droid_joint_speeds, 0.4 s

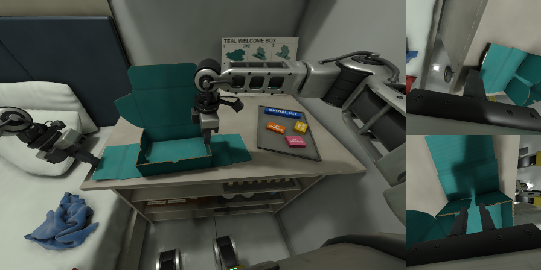R joints 90 31 -92 102 -91 88 -16, 429 -90 78, 1 0 -100, -100 5 -1, 25. L joints 72 66 -83 90 -72 73 -159, 446 297 21, -2 -44 -90, 5 -90 44, 0. Torso joints 342. Base. Head -11 46. Camera 117 -15 416, 68 -14 -72, -20 -98 0

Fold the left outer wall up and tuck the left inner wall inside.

[0.00, 0.00, 0.00, 0.00, 0.00, 0.00, 0.00, 0.75, -0.16, 0.04, 0.16, -0.19, 0.57, 0.01, -0.29, 1.00, 0.000, 0.000, 0.000, 0.000, 0.00, 0.00]
